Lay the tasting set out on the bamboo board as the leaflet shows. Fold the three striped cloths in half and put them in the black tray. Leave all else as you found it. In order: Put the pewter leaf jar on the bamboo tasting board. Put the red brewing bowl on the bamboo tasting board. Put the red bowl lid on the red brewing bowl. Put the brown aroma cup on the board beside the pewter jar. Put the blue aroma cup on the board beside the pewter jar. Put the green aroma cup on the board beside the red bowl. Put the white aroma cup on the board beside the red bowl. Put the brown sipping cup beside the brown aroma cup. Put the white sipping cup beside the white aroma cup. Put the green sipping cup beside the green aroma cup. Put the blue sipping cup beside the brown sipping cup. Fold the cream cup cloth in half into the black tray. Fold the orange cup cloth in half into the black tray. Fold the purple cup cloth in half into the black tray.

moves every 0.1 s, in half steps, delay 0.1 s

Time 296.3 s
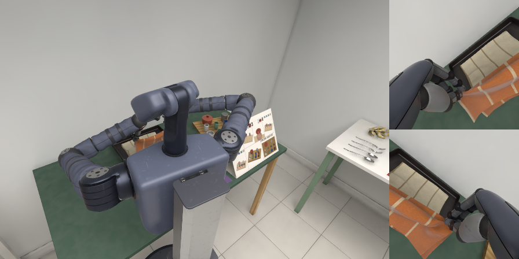C537 R474695511497600504436495576000t516549621i525549624m505552625r490543556l478542551e571632485 L433695479498600502559503419000t520453622i529447626m505456620r490457556l478459551e386667409

hold
hold
hold
hold
hold
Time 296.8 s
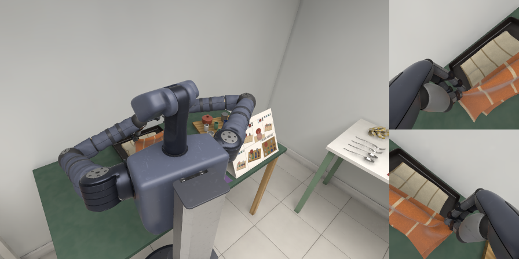C537 R474695511497600504436495576000t516549621i525549624m505552625r490543556l478542551e571632485 L433695479498600502559503419000t520453622i529447626m505456620r490457556l478459551e386667409

hold
hold
hold
hold
hold
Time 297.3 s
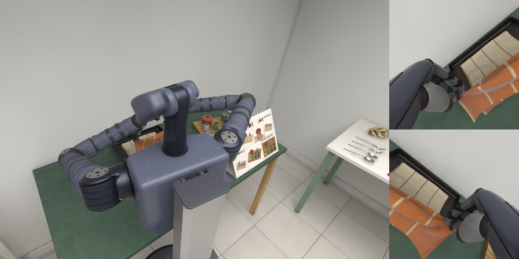C537 R474695511497600504436495576000t516549621i525549624m505552625r490543556l478542551e571632485 L433695479498600502559503419000t520453622i529447626m505456620r490457556l478459551e386667409

hold
hold
hold
hold
hold
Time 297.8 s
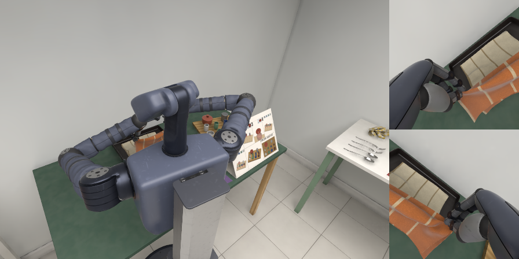C537 R474695511497600504436495576000t516549621i525549624m505552625r490543556l478542551e571632485 L433695479498600502559503419000t520453622i529447626m505456620r490457556l478459551e386667409

R491516511 L491516511
R481534522 L481534522
R477544527 L477544527
R477544527 L477544527
R475538531 L475538531
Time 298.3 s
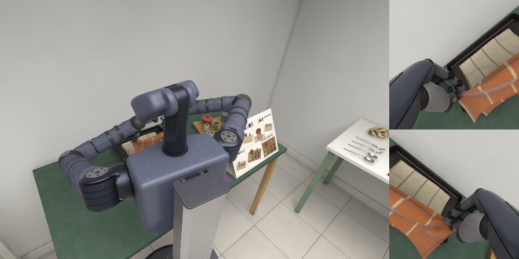C537 R470702516497600503436496576000t516549621i525549624m505552625r490543556l478542551e566634486 L429702483498600502559503419000t520453622i529447626m505456620r490457556l478459551e386670408

R471534536 L470532537
R465532545 L467532544
R461532550 L463534549e503498505
R461532550 L461534550
R465532545 L463530546
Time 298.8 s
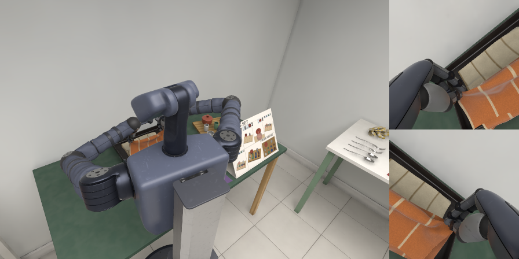C537 R461712527497600503436496576000t516549621i525549624m505552625r490543556l478542551e555639490 L420712495498600502559503419000t520453622i529447626m505456620r490457556l478459551e387671408

R477518527 L477518527
R493504507
R502498499
hold
hold
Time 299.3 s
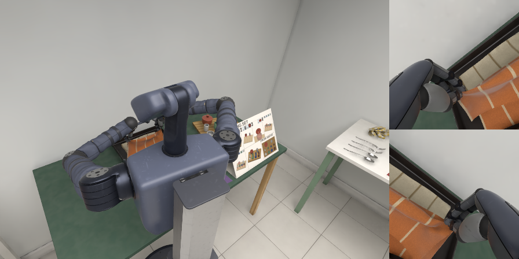C537 R457715532497600504436495576000t516549621i525549624m505552625r490543556l478542551e548642491 L416715500498600502559503419000t520453622i529447626m505456620r490457556l478459551e389671409

hold
hold
hold
R503486498500498500500 L507486493
R508474494500496500500 L516472487500498500500
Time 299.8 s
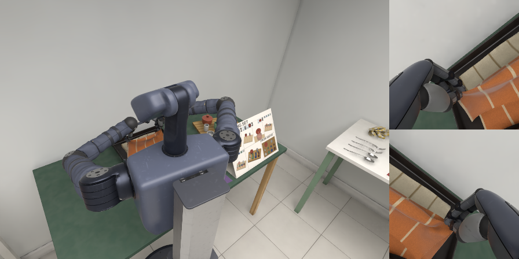C537 R457715532497600504436495576000t516549621i525549624m505552625r490543556l478542551e548642491 L416715500498600502559503419000t520453622i529447626m505456620r490457556l478459551e388672409

R513474494500496500500 L523472484500494500500
R517480496500494500500 L528482481500494500500
R514490496500494500500 L527496482500494500500
R511498498500494500500 L523506484500494500500
R504504499 L515514490
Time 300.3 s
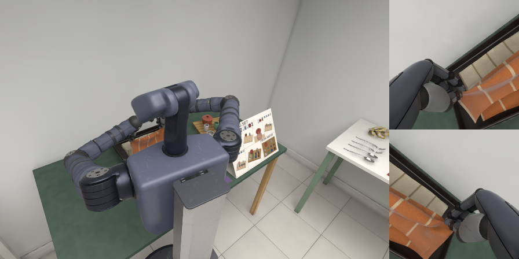C537 R460710531497600504432495573000t516549621i525549624m505552625r490543556l478542551e553639490 L422711495498600503563503423000t520453622i529447626m505456620r490457556l478459551e389671410

R503506501e501496502 L509516496500498500500
hold
L500502500
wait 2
R500500500
hold
R500508500 L496506505500502500500
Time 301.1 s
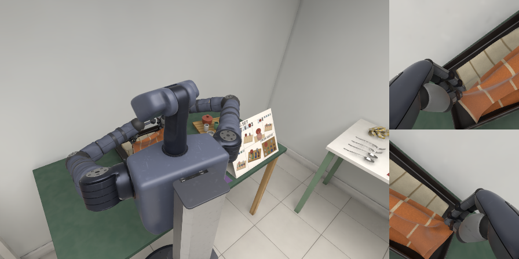C537 R461711531497600503431495572000t516549621i525549624m505552625r490543556l478542551e553639490 L424713494498600503564503423000t520453622i529447626m505456620r490457556l478459551e391673410

R498518501500504500500 L487514513500506500500
R493524507500506500500 L482522519500506500500
R487524516500504500500 L480524523500504500500
R483526521500502500500 L478524524
R481528522500502500500 L478526524e503498505
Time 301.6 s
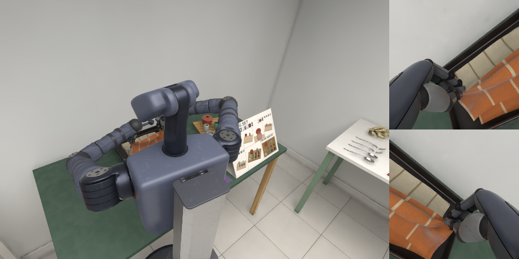C537 R459716533497600503433495574000t516549621i525549624m505552625r490543556l478542551e550641491 L420717498498600502561503421000t520453622i529447626m505456620r490457556l478459551e391674410

R481532522 L480528523
R478534522 L481530522
R482534519 L483532518
R487532516 L484530516
R493522512 L489520509
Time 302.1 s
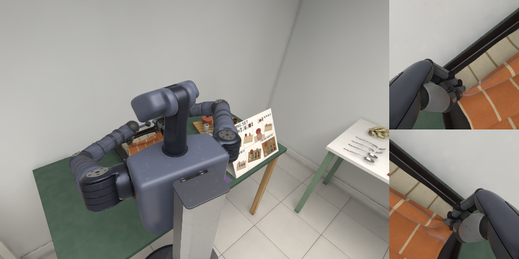C537 R454725539497600503434496575000t516549621i525549624m505552625r490543556l478542551e541647491 L415725505498600502561503421000t520453622i529447626m505456620r490457556l478459551e393675412

hold
R500500500
hold
hold
hold
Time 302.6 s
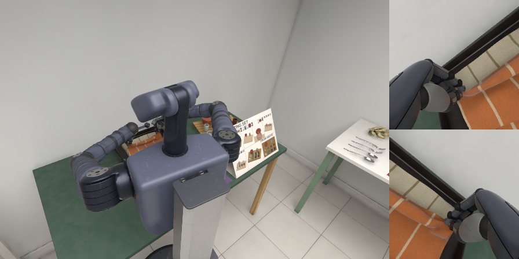C537 R453727540497600503434495575000t516549621i525549624m505552625r490543556l478542551e539649491 L414728506498600503561503421000t520453622i529447626m505456620r490457556l478459551e394675412

R492512510 L494512509
R485524520500498500500 L486524519
R480530523 L484528523
R482528524 L483526521
R485524520 L486524519500498500500
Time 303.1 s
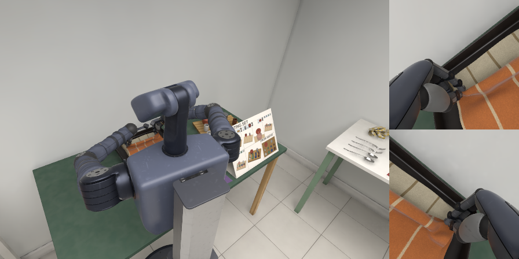C537 R450733544497600503433496574000t516549621i525549624m505552625r490543556l478542551e533652490 L411733510498600502561503421000t520453622i529447626m505456620r490457556l478459551e397676413

R487520516 L488522515
R492512510 L494512509
R498506504
hold
hold
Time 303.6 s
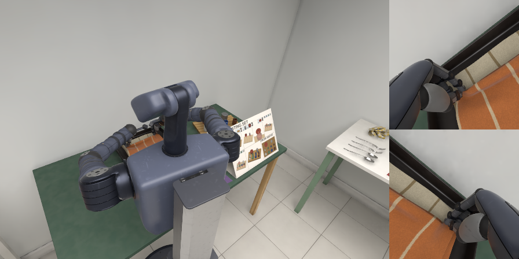C537 R448737547497600503433496574000t516549621i525549624m505552625r490543556l478542551e527656489 L409736513498600502562503422000t520453622i529447626m505456620r490457556l478459551e400677416

Rt503525485m499481489
R499498503t502516491i496491495m500488492r500499501l501499501 L498502501t499480489i491513494m500501498r500500501l501500501
Rt500494501i499507501m501504498r500498504l501498503 Lt497503499i494498499m501486503r500500504l501502505
R497500502t498476504i500518501m500516500r500499506l501497506 L498500501t496522502i497485500m501480504r500501506
R497500502t497472504i500518500m499518500r500499504l500499506 L497498502t496527503i499485500m501474506r500501504l500502506
R496500505t497474503i499517500m499516501l500500504 L496498505t496525502i498487499m501478503r500501502
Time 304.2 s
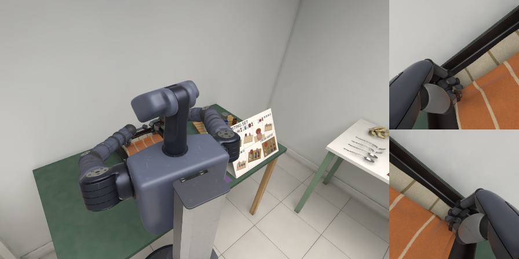C537 R447736548497600503433496574000t517543621i525557625m507558624r490541560l479539555e527656489 L408737513498600502562503422000t518458622i525440626m506446622r490458560l479460555e400677416

R496500505t499491501i499507500m499506500r500500502 L497498507t499509500i499495499m500491501r500500502l500500503
R496500505t500499500i499501500m500501500r500500502l501500502 L497498507t500501500m500499500
R496498505m500498500r500500502 L496498505i500501500m500503500r500500502
R498498504t500502500r500500502 L496500505
R497500502m500499500 L496500505t500499500r500501501
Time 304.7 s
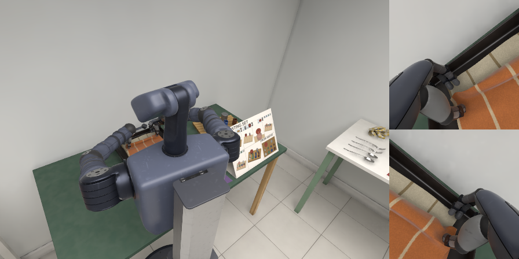C537 R446736549497600503433496574035t515522624i524571625m506572625r490541564l479539560e525657489 L407736514498600502562503422035t515478624i524428625m506428625r490458564l478461559e401676416

R496500505r500499501 L496498505r500501501
R496500505r500499501 L494498506
R496500505 L496500505r500501501
L497500502
hold
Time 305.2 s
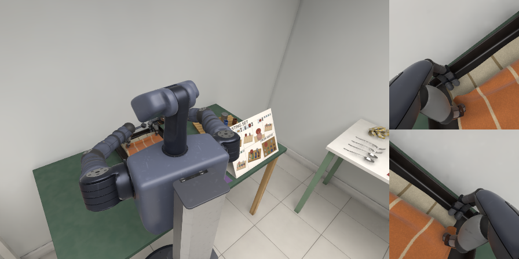C537 R445736550497600503433496574033t515523625i524571625m506571625r490540566l479539560e523658488 L406736516498600502562503422034t515478624i524429625m506429625r490460565l478461559e402675418

hold
hold
R500484500t500496500i500504500m500504500 L502488499t500503500i500496500m500496500
R502468499 L502474499
R505450497500498500500 L508462497e486482500
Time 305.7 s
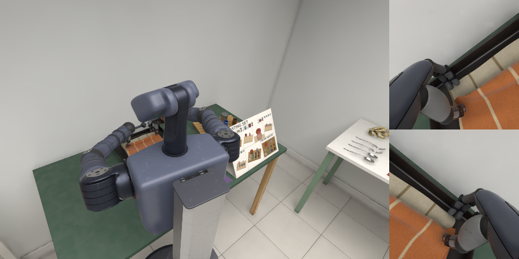C537 R445734551497600503433495574037t515521625i524573625m506573625r490540566l479539560e523657488 L406735516498600502562503422037t515479624i524427625m506427625r490460566l478461559e402675417

R511434491 L517458493
R522422483500496500500 L534458489500498500500
R535418477499492498500 L549462484500496500500
R545420470499490498500 L563472479500494500500
R552424463497488499500e579446500 L575482476499494498500e509504503
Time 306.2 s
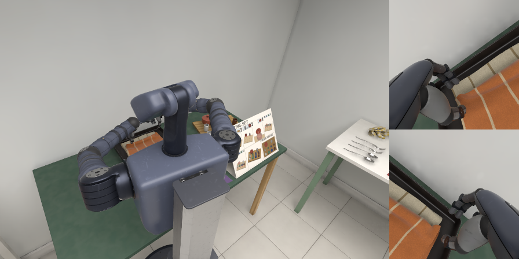C537 R451715546497600503430496571041t515519625i524575625m506575625r490540566l479539560e535645491 L415724513498600503564503423040t515481624i524425625m506425625r490460566l478461559e400672418

R559432458497486499500 L586492474497492499500e528506513
R562442456499486498500 L590496473498492501500e539510515
R564452455499486498500 L594500471500492500500e541512514
R562464456497486499500 L591500470499492498500e538502518
R555476461496488498500 L583500473499492498500e534484523
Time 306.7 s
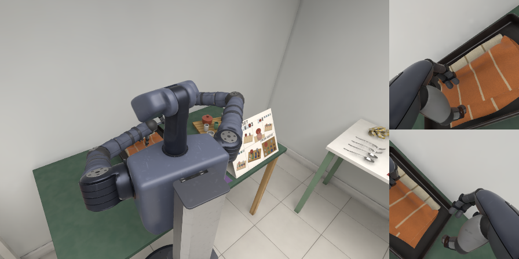C537 R467699535497600503421496562041t515519625i524575625m506575625r490540566l479539560e558633489 L439722506498600502569503428040t515481624i524425625m506425625r490460566l478461559e407674421

R549486465496488498500 L572500478500494500500e531474525
R537494473497490499500 L554500483498496501500e527482518
R525498481499494498500 L537500487497496499500
R512500489 L520500494
hold
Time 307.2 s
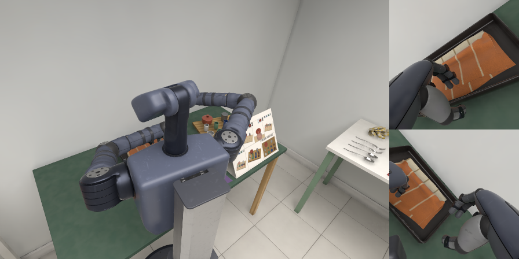C537 R478696527498600501417498555041t515519625i524575625m506575625r490540566l479539560e571632484 L455722501498600501573502432040t515481624i524425625m506425625r490460566l478461559e415671426

hold
hold
hold
L462500511500498500500
L425502524499494498500
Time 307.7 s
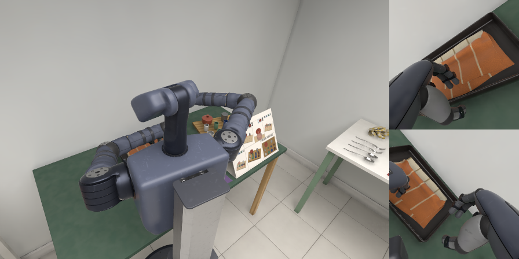C537 R478696527499600501417498555041t515519625i524575625m506575625r490540566l479539560e572632484 L454723501498600501573502432040t515481624i524425625m506425625r490460566l478461559e416671426

L407504531499492498500
L409506530499492498500
L411508528499492498500e474488493
L412512530499492498500e481488496
L410514531499492498500e489492498
